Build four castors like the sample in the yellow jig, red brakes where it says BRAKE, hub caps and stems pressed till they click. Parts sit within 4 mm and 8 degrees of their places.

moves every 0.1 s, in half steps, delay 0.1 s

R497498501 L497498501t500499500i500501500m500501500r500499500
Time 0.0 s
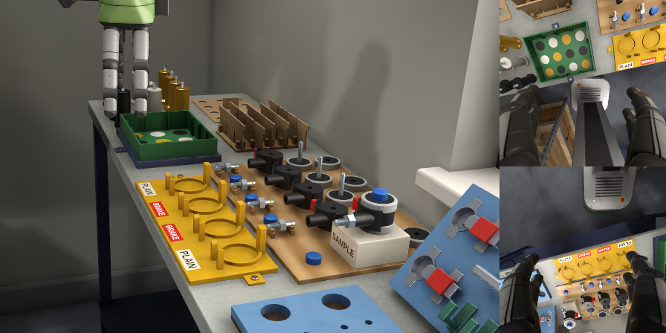C521 R462557462500600500489500599126t518426647i518574647m482574647r482426647e390522463 L449557544500600500511500401126t518574647i518426647m482426647r482574647e377518560

R510500507t500506500i500494500m500494500r500506500 L499500502500486500500t500494500i500506500m500506500r500494500
R526502515t500512500i500489500m500489500r500511500 L502502501500466500500t500488500i500512500m500512500r500488500
R546504528i500489500m500489500r500511500e543492504 L503504502500438500500t500488500i500512500m500512500r500488500
R561504538t500509499i500489499m500489499r500511499e555484508 L505504503500412500500t500491500i500511500m500511500r500489500
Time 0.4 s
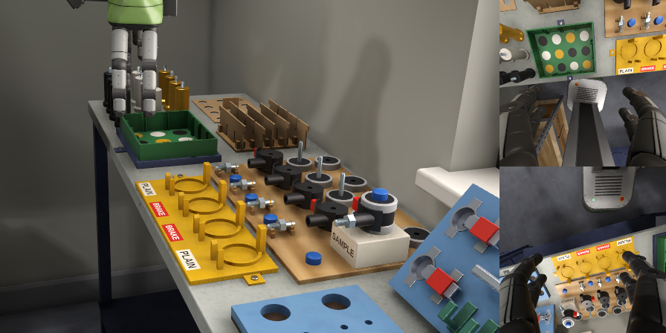C521 R466557464500600500489500599115t518435647i518566647m482566647r482434647e393522463 L449557544500600500527500404115t518565647i518435647m482435647r482565647e378519560

R564504545t500506500i500489500m500489500r500511500e555486511 L508506503500396500500t500494500i500511500m500511500r500489500e508510498
R556504547t500505500i500489500m500489500r500511500e550488512 L509506504500392500500t500495500i500511500m500511500r500489500e507504500
R541504547t500506500i500488500m500488500r500512500e537492513 L507504504500390500500t500495500i500511500m500511500r500489500e506500499
R527504542t500507500i500489500m500489500r500511500 L504506505500390500500t500494500i500511500m500511500r500489500e506502499
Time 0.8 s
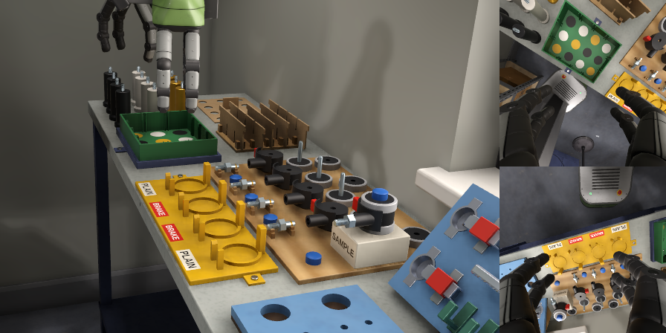C521 R478559474499600500489500599094t518443647i518553647m482553647r482447647e404519465 L451558545500600500585500447093t518557647i518448647m482448647r482552647e380521560

R516504542t500508500i500496500m500496500r500504500 L505506503500392500500t500493500i500504500m500504500r500496500e506502499
R505504539t500508500i500495500m500495500r500505500e510504507 L506506502501392498500t500492500i500504500m500504500r500496500e507502500
R493506539t500508500e501498506 L508504503500390500500t500491500i500503500m500503500r500497500e507502500
R483504537t500502500i500490499m500490499r500510499 L507504504500390500500t500498500i500510499m500510499r500490499e507500500
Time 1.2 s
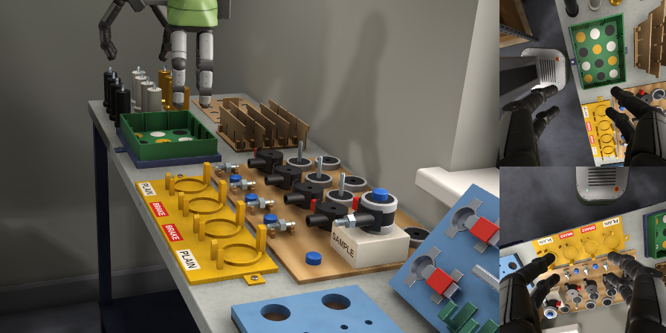C521 R481560482500600500489500599077t518452647i518545647m482545647r482455647e409519468 L453560546500600500597500522077t518548647i518455647m482455647r482545647e381522560

R468506537t500516498i500470494m500470494r500530494 L507506504500390500500t500484498i500531494m500531494r500469494e507500500
R458506534t500501500i500501500m500501500r500499500 L505508503500392500500t500499500i500499500m500499500r500501500e506498499
R446506534t500501500 L507506504500392500500t500499500i500492501m500492501r500508501e507498500
R435504533e477504499 L507504504500390500500e508504498
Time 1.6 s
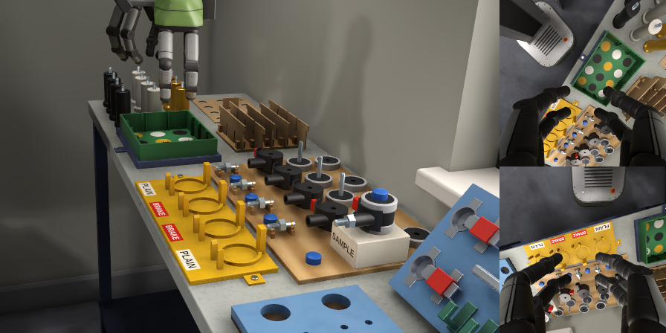C521 R475561490500600500489500599053t518461646i518530645m482530645r482470645e404520469 L454561547500600500553500585053t518539646i518470646m482470646r482530646e382522560

R433504528t500498500e450504493 L505504503501404498500t500502500e507502500
R443504520 L504504501501426498500
R462502511500502500500 L502502501500454500500
R482502505 L500500500
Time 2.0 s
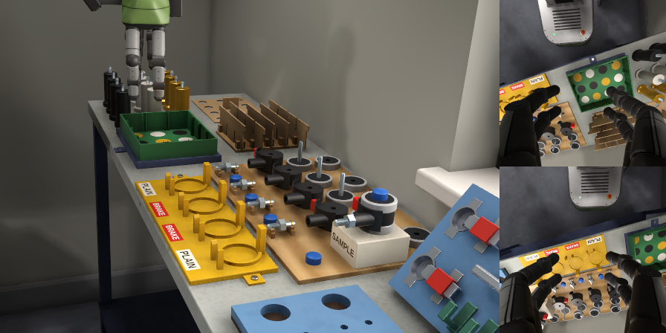C521 R463562495501600500489500599069t518457646i518543647m482543647r482457647e394521468 L456562547500600500494500600069t518543647i518457647m482457647r482543647e383522560

L500498500500496500500
hold
hold
hold
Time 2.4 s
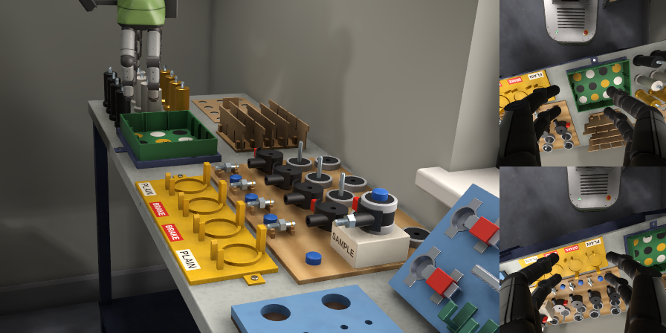C521 R462562495500600500490500599070t518457646i518543647m482543647r482457647e393521468 L456562547500600500489500599070t518543647i518457647m482457647r482543647e384523560

hold
R496498499 L496498499
L496498499
L496498499
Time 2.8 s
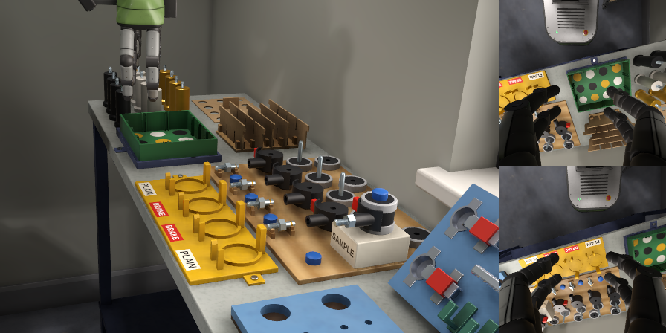C521 R461562495500600500490500599070t518457646i518543647m482543647r482457647e393521467 L456562547500600500490500599070t518543647i518457647m482457647r482543647e384523560

hold
hold
B500499500
B503494503
B508484508
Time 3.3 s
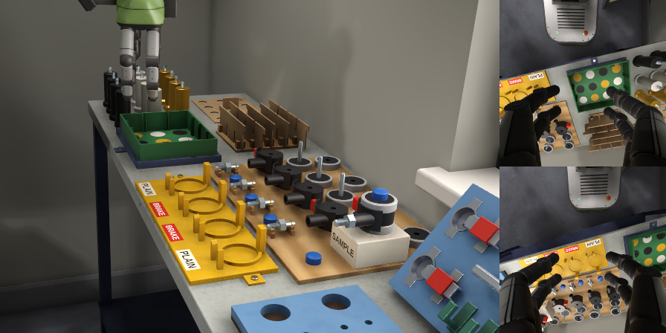C521 R461562495500600500490500599070t518457646i518543647m482543647r482457647e393521467 L456562547500600500490500599070t518543647i518457647m482457647r482543647e383523559

B513473514
B518463519
B523455523
R503502492 B527447526
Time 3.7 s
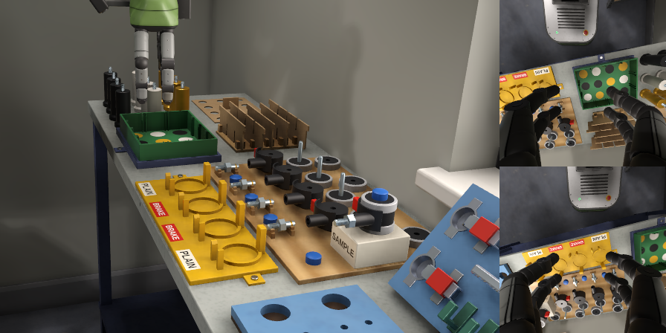C521 R469562489500600499485501599070t518457646i518543647m482543647r482457647e400521459 L461562541500600500485500599070t518543647i518457647m482457647r482543647e387523551

B529442529
B530439531
B531439532
B531441531
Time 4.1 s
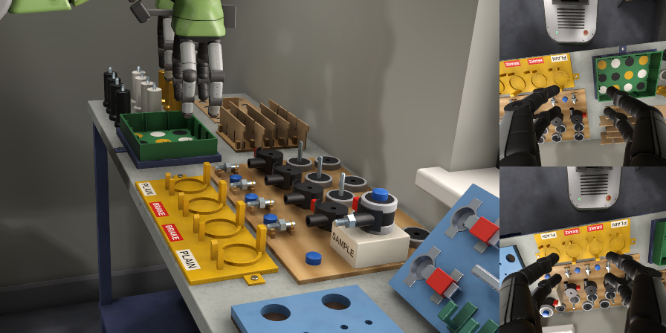C521 R486562475500600500477500597070t518457646i518543647m482543647r482457647e419521441 L473562526500600500477500597070t518543647i518457647m482457647r482543647e399523532

B529443529
B526448527
B523454524
B519463519
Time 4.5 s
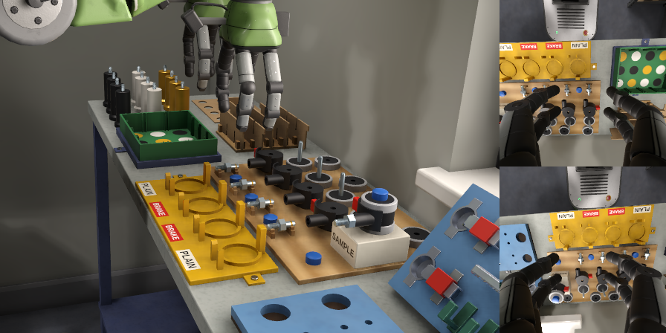C521 R503562464500600500469500595070t518457646i518543647m482543647r482457647e440521425 L487562514500600500469500595070t518543647i518457647m482457647r482543647e412523513

B513472514
B508483509
B503493504
hold
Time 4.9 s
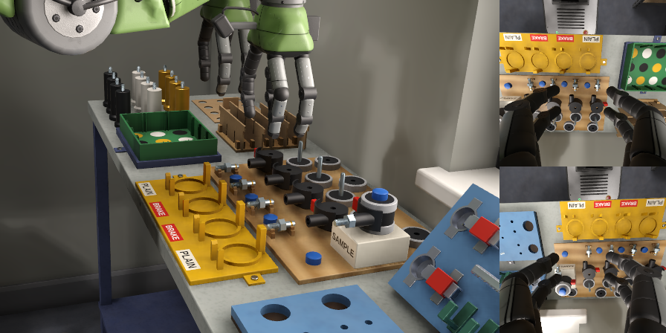C521 R511562460500600500465500594070t518457646i518543647m482543647r482457647e451521417 L493562509499600500465499594070t518543647i518457647m482457647r482543647e419523504

hold
hold
hold
hold
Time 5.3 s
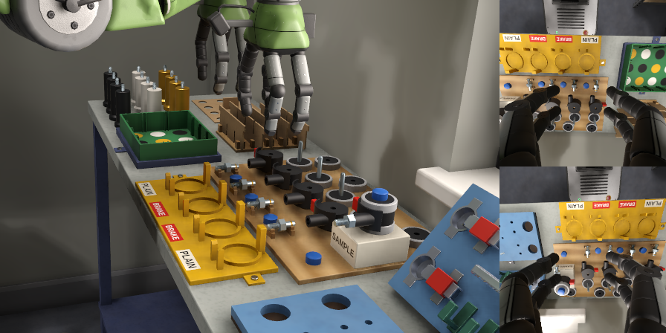C521 R510562461500600500465500594070t518457646i518543647m482543647r482457647e451521417 L492562510500600500466500594070t518543647i518457647m482457647r482543647e419523504

hold
hold
hold
hold
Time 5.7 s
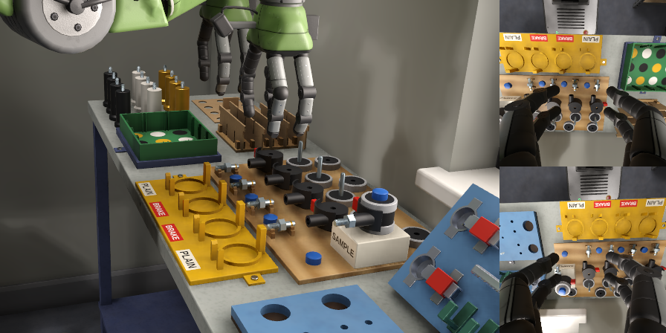C521 R511562460500600500466500594070t518457646i518543647m482543647r482457647e451521417 L492562509500600500466500594070t518543647i518457647m482457647r482543647e419523504

hold
R500504500 L500504500
R498518499e500518500 L498518499e500518500
R498536499e498536499 L498536499e500536500
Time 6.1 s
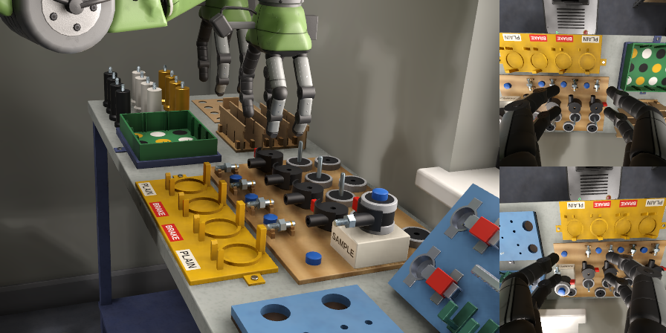C521 R511563461500600500466500594070t518457646i518543647m482543647r482457647e451522417 L492563510500600500466500594070t518543647i518457647m482457647r482543647e419523504

R497550498e498548499 L497548498e500548500
R498552499e500552500 L498552499e500552500
R498548499e500550500 L497550501e500550500
R498542499e500544500 L497542501e500544500
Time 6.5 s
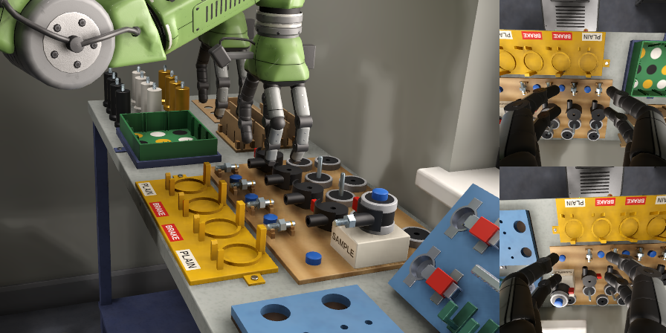C521 R511573460500600500466500594070t518457646i518543647m482543647r482457647e451531417 L492573510500600500466500594070t518543647i518457647m482457647r482543647e419532504

R497528501e502534501 L498528499e503534499
R497512501
Re501506503 Le503504499
hold
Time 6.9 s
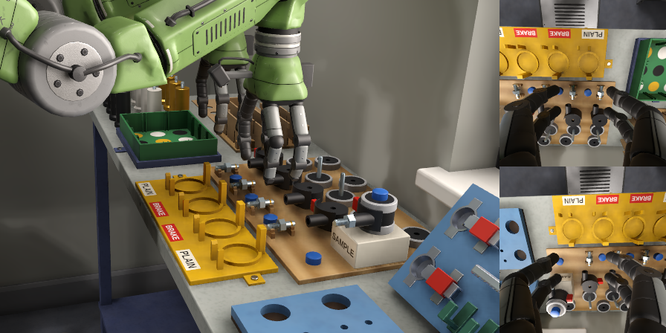C521 R511578461500600500465500594070t518457646i518543647m482543647r482457647e451538417 L492578510500600500466500594070t518543647i518457647m482457647r482543647e419539504

hold
R498500499
R504500501t500504500i500497500m500497500r500503500 L503500502t500497500i500503500m500503500r500497500
R521500509502500497500t500509500i500491500m500491500r500509500 L523500506501500496500t500491500i500509500m500509500r500491500e516498501
R542500520503500492500t500512500i500488500m500488500r500512500 L547500509503500492500t500488500i500512500m500512500r500488500e532496502
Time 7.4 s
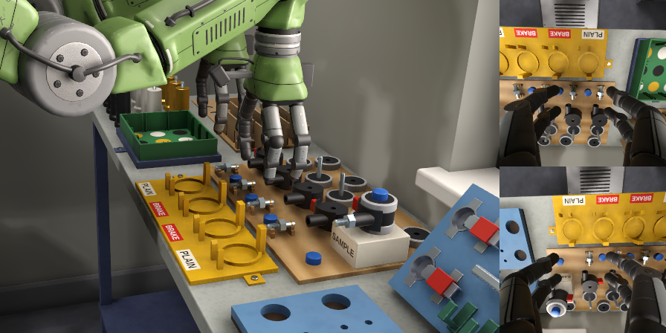C521 R511578461500600500465500594069t518458646i518543647m482543647r482457647e451538417 L492578510500600500466500594069t518542647i518458647m482458647r482543647e419539504

R569500534504500486500t500512500i500488500m500488500r500512500 L577500515506500487500t500488500i500512500m500512500r500488500
R589498543507500483500t500512500i500488500m500488500r500512500e553506535 L598498519507500483500t500488500i500512500m500512500r500488500e537506503
R599498547507500483500t500512500i500488500m500488500r500512500 L608498522506500480500t500488500i500512500m500512500r500488500
R597498545507500483500t500504500i500495500m500495500r500505500 L608498522505500482500t500498499i500503499m500503499r500497499
